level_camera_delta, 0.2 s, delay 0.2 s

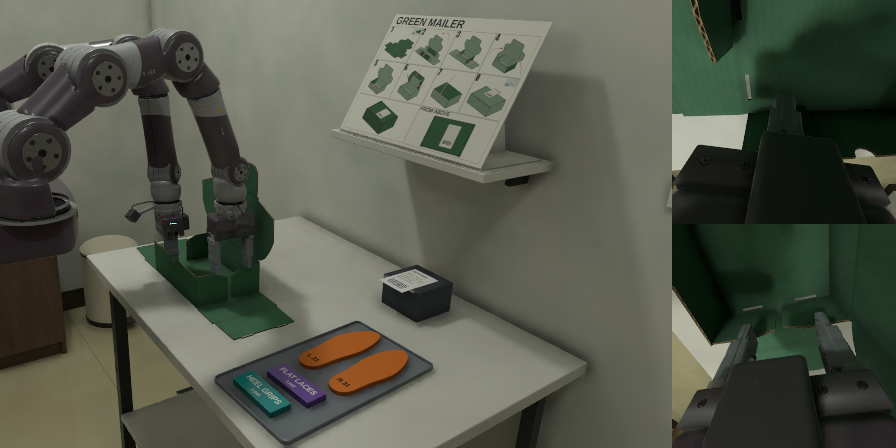R -208 545 1230, 1 100 0, 81 0 59, 68. L -374 596 1350, 7 99 -8, 47 -10 -88, 0. Base. Camera 632, 2 33 94, 100 -5 0

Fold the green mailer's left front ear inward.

R500510499499500502501 L486496559500500500500 B500500500
